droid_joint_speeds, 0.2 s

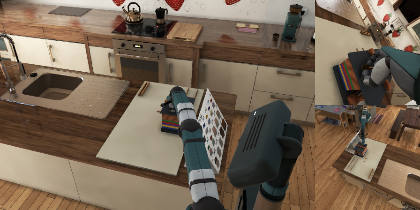R joints 72 70 33 37 -10, 314 -767 171, -8 -9 -99, 43 -90 4, 10, tips 17 29 106, 18 63 108, 6 45 63. Torso joints 768. Base. Camera 87 600 1227, 18 -79 -59, -98 -21 -2

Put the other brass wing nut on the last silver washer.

[0.00, 0.01, -0.01, 0.01, 0.00, 0.83, 0.004, -0.001, 0.002, 0.000, 0.000, 0.000, 0.000, 0.000, 0.015, 0.000, 0.000, 0.000, 0.00]
